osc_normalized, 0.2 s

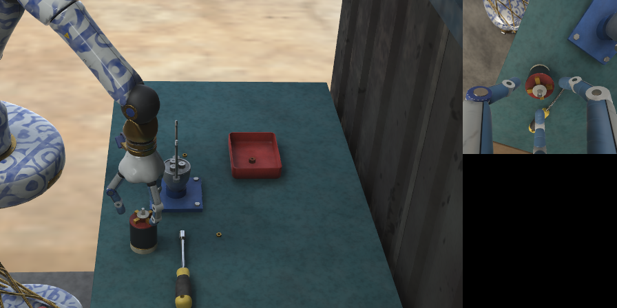R 502 -54 103, 0 0 -100, 90 43 0, 71, tips 0 -44 147, 38 22 146, -37 22 146. Base. Camera 1089 -1169 1113, -28 77 -57, 93 36 4

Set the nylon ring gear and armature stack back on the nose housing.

[0.000, 0.003, -0.188, 0.000, 0.000, 0.000, 0.00, 0.000, 0.000, 0.000, 0.000, 0.000, 0.000, 0.000, 0.000, 0.000, 0.000, 0.000, 0.000]
